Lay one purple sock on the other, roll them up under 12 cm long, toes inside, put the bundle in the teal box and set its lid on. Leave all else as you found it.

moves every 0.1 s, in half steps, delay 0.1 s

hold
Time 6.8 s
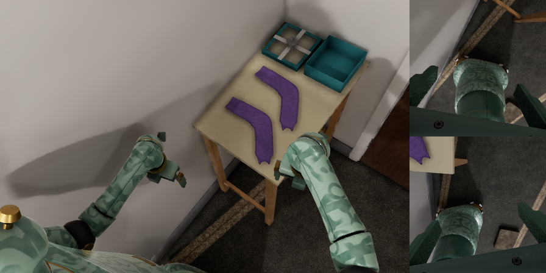C562 R535739332501600500592499461110e546677261 L433764350499600500592501461110e387721296

Le494500506
Le486500512
R498498499
R498498499 L498498499
hold
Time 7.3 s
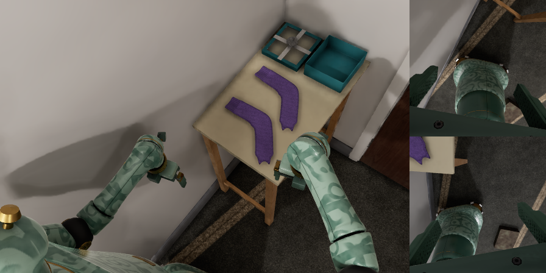C562 R535739332501600500592499461110e546677261 L433764350499600500592501461110e385721298

hold
hold
hold
B500499501
B500496504
B501492508
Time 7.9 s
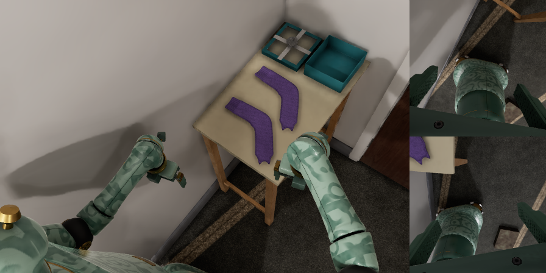C562 R535739332501600500592499462110e547677261 L433764350499600500592501462110e385721298

B501488512
B502484516
B502481520
B503478523
B503474527
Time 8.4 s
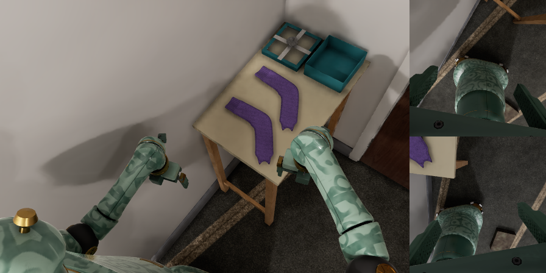C562 R538739337501600500595499467110e554677267 L435764348499600500595501467110e391721293

B504470531
B504466534
B504463537
B505461540
B506458544
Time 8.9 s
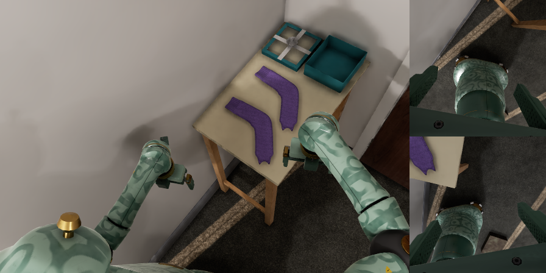C562 R544739346501600501598499480110e568677279 L440764345499600500598501480110e403721284

B506455546
B506452549
B507450551
B508448553
B508447555
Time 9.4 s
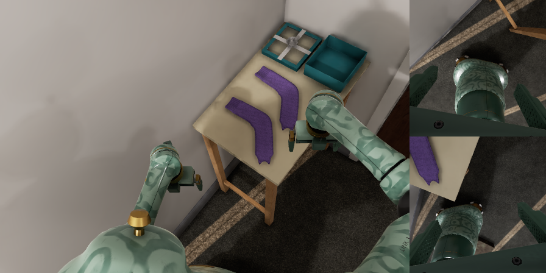C562 R549739362501600501600499498110e585677300 L447764341499600500600501498110e421721275

B508445557
L500500500 B508443558
B509441560
B509441561
B509440562
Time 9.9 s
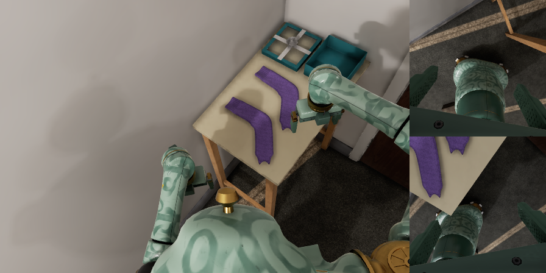C562 R551739381500600501598499519110e600677328 L456764339499600500598501519110e445721269

B509439563
B509439563
B509439563
B509439563
B509439563
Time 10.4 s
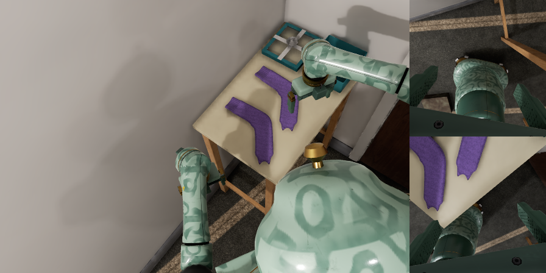C562 R549739401500600501591499541110e608677360 L466764338499600500591501541110e471721267

B509440562
B509441560
B509441560
B508443558
B508445556
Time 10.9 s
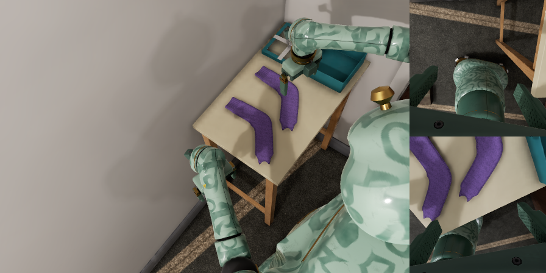C562 R543739419500600501580500560110e610677393 L476764340499600499580501560110e497721272

B508447555
B508449553
B507451551
B506453548
B506455546
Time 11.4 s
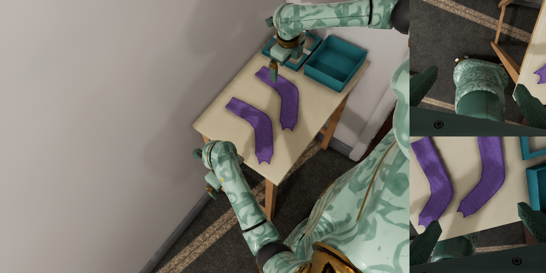C562 R534739434500600501567499574110e605677421 L483764344500600499567501574110e517721281

B505459542
B505462539
B504465536
B504467534
B504471530
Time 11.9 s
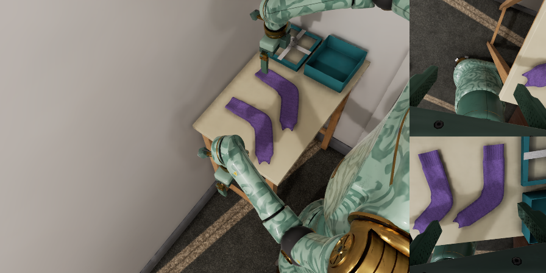C562 R526739443500600501556499583110e598677440 L489764347500600499556501583110e531721289

B503474526
B502478522
B502481519
B502485515
B501489511
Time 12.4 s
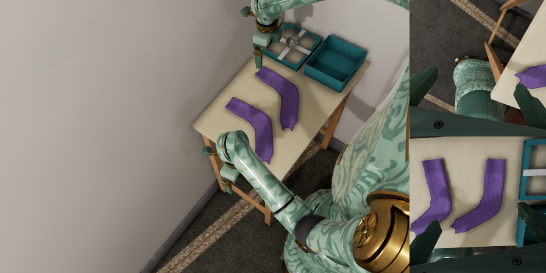C562 R521739448500600501549500587110e593677451 L492764349500600499549501587110e538721295

B501493507
B500497504
hold
hold
hold
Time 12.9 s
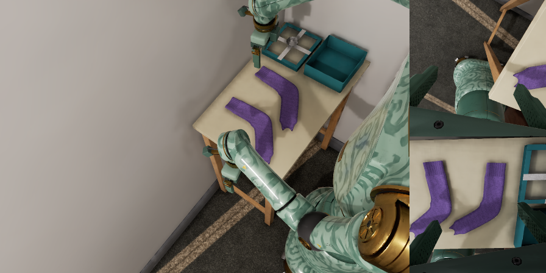C562 R520739449500600501548499588110e592677453 L492764349500600499548501588110e539721296

hold
hold
L501496505
L503490523504500500500e492496505
L506480548510502503500e482492508
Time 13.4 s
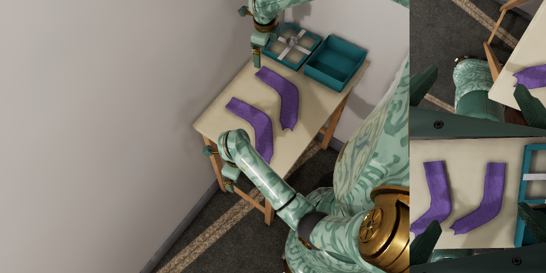C562 R520739449500600501548499588110e592677453 L492763351500600500548500588110e538721297

L514468574516504505500e471488513
L526458597519506504500e463484520
L538452609522506502500e453476524
L554450613522506499500e447470527
L567454607518506497500e441464528
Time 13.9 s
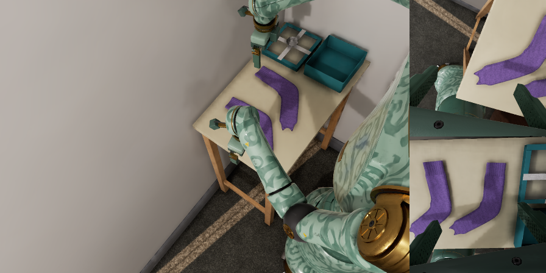C562 R520739449500600501548499588110e592677453 L500753376497599516552487585110e528715302

L576464592515506495500e439458529
L580478569509502493500e438454526
L578494544501500491500e439448524
L568512519494496490500e443446522
L550524497491490492500e445444518
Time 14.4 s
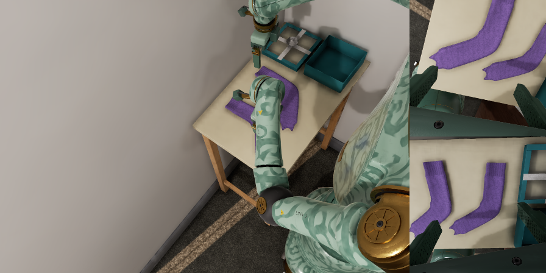C562 R520739449500600501548499588110e592677453 L519749392502598520551482584110e513703310

L533532480487486495500e450446514
L514536469483482497500e455448513
L498536464482480499500e463452511
L487532462484482500500e470458508
L484524465488484500500e476466505
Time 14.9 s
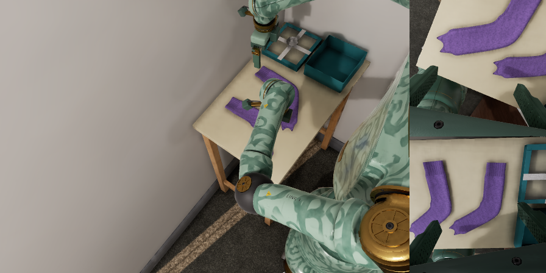C562 R520739449500600501548499588110e592677453 L522758385501600507537493593110e502690313

L486516473490486501500e483476501
L490508485e492486502
Le496494502
L501500498
hold
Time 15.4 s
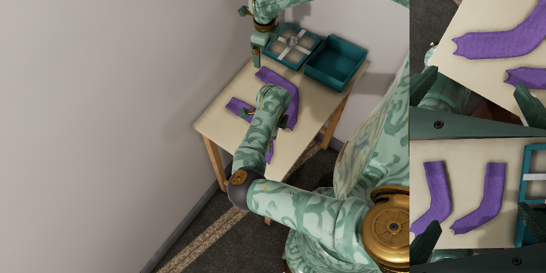C562 R520739449500600501548499588110e592677453 L520761381501600503531497595110e500687313

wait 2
L500498500
R500498500e501504503 Le497504501
Re500508504 Le493506500
Re500510507 L501498498e490510501
R500496500e500512507 Le488512500
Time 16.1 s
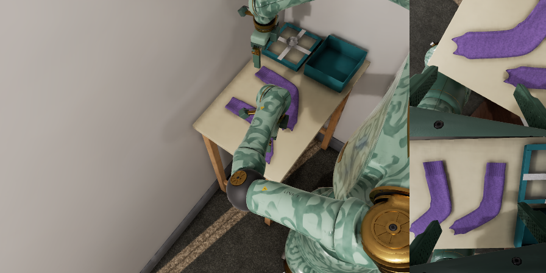C562 R520739449500600501548499588110e592678454 L520761381501600503531497595110e499688313

Re501516510 Le486514501
Re501518510 Le485516502
Re500520512 Le482516503
Re498520511 Le482518503
Re498520511 Le482518503
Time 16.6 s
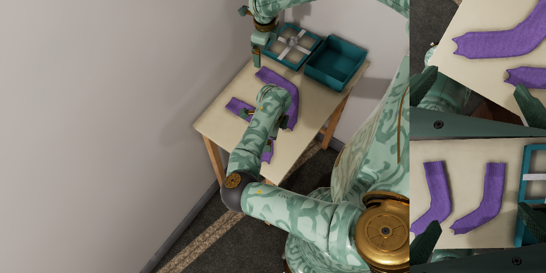C562 R520739449500600501548500588110e592683456 L520761381501600503531497595110e495693313

Re498520511 Le484518504
Re498520511 Le483518506
Re496520511 Le483516506
Re496522511 L499500497e483516506
Re497522510 Le483516506
